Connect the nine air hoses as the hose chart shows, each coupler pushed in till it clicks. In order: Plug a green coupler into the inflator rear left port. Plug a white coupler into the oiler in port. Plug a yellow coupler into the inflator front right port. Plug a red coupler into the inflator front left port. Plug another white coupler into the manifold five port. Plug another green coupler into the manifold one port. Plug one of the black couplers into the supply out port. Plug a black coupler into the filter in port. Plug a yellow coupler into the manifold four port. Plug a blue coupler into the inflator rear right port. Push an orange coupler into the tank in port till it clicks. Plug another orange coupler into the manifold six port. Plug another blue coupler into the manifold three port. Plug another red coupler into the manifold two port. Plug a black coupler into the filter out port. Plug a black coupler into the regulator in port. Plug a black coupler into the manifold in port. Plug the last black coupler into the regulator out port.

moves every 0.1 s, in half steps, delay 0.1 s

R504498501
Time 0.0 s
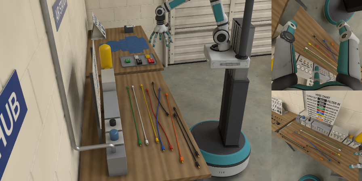C529 R543691779500600500492500400158t500410647i585472647m553573647r447573647l415472647e635589761

B501503501
B504511504
B508523509
B511534514
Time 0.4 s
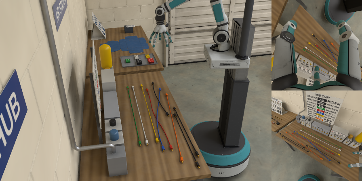C529 R542691778500600500493500400158t500410647i585472647m553573647r447573647l415472647e634589759

B514544517
B517552520
B519558522
B519561524
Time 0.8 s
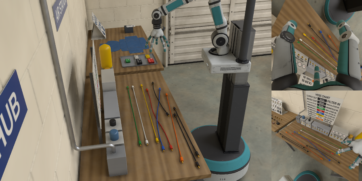C529 R533691749500600500499500400158t500410647i585472647m553573647r447573647l415472647e627589740

B520563525
B520562525
R502498501 B519560524
B517555522
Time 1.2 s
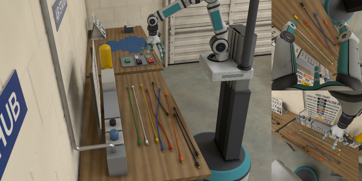C529 R523691712500600500506500400158t500410647i585472647m553573647r447573647l415472647e618589711

B515548519
B513539515
B510529511
B506518507
